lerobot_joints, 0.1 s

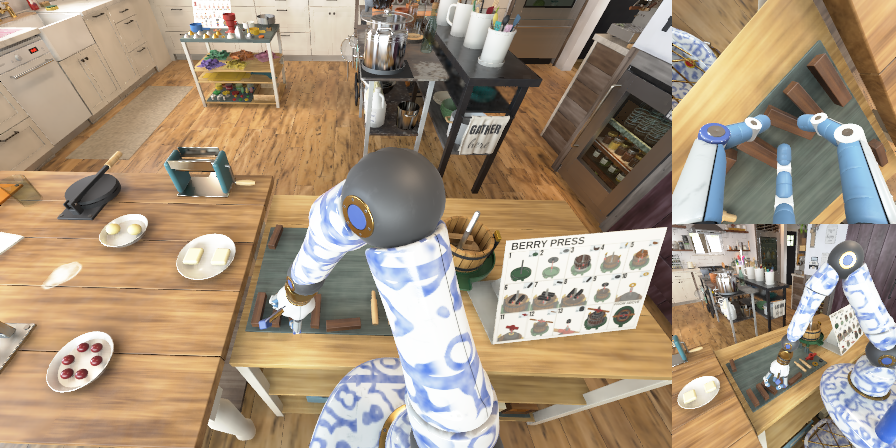R joints -30 29 11 132 4 4 19, 356 278 80, 15 25 -96, 95 25 21, 37, tips 0 -27 146, 23 13 147, -23 13 147. Torso joints 572. Base. Camera 19 153 796, 68 1 -74, 2 -100 0
{"j1.pos": -30.4, "j2.pos": 28.7, "j3.pos": 10.7, "j4.pos": 131.7, "j5.pos": 4.1, "j6.pos": 4.1, "j7.pos": 19.2, "grip.pos": 26, "thumb_x.pos": 0.0, "thumb_y.pos": -26.5, "thumb_z.pos": 146.4, "index_x.pos": 22.6, "index_y.pos": 13.1, "index_z.pos": 146.8, "middle_x.pos": -22.6, "middle_y.pos": 13.3, "middle_z.pos": 146.9, "t1.pos": 572.3, "forward.pos": 0.0, "left.pos": 0.0, "turn_left.pos": 0.0}

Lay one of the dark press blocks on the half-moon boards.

{"j1.pos": -30.4, "j2.pos": 29.1, "j3.pos": 10.8, "j4.pos": 131.8, "j5.pos": 4.1, "j6.pos": 3.5, "j7.pos": 19.1, "grip.pos": 26, "thumb_x.pos": 0.0, "thumb_y.pos": -26.1, "thumb_z.pos": 147.1, "index_x.pos": 23.1, "index_y.pos": 13.4, "index_z.pos": 147.0, "middle_x.pos": -22.9, "middle_y.pos": 13.5, "middle_z.pos": 147.0, "t1.pos": 572.3, "forward.pos": 0.0, "left.pos": 0.0, "turn_left.pos": 0.0}
